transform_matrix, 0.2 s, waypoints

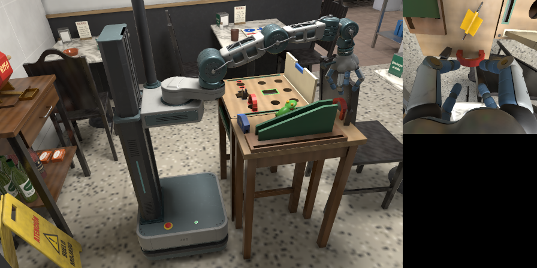R 799 -88 148, 18 -2 -98, 65 75 11, 64, tips 0 -41 157, 41 0 157, 0 41 157, -41 0 157. Base. Camera 71 -1176 761, 6 81 -58, 99 -12 -6
matrix: -0.734 0.654 0.183 0.799 0.663 0.749 -0.017 -0.088 -0.148 0.109 -0.983 0.148; gripper: 0.064; thumb: 0.000 -0.041 0.157; index: 0.041 0.000 0.157; middle: 0.000 0.041 0.157; ring: -0.041 0.000 0.157
base: 0.000 0.000 0.000

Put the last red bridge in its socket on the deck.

matrix: -0.733 0.654 0.186 0.799 0.663 0.748 -0.019 -0.088 -0.152 0.109 -0.982 0.133
base: 0.000 0.000 0.001
